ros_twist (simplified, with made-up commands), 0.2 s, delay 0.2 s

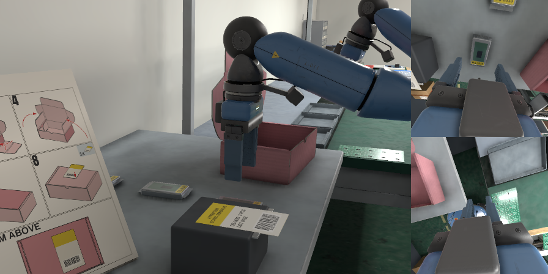R 415 -281 152, 34 0 -94, 0 -100 0, 29. L 464 289 85, 0 0 -100, 8 -100 0, 79. Base. Camera 158 1086 358, 41 -87 -25, -90 -43 2

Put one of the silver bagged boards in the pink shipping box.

right_twist: {linear: {x: 0.000, y: 0.000, z: 0.000}, angular: {x: 0.00, y: 0.00, z: 0.00}}
right_gripper: {position: 0.029}
left_twist: {linear: {x: 0.003, y: 0.002, z: -0.161}, angular: {x: 0.00, y: 0.00, z: 0.00}}
left_gripper: {position: 0.079}
cmd_vel: {linear: {x: 0.000, y: 0.000}, angular: {z: 0.00}}
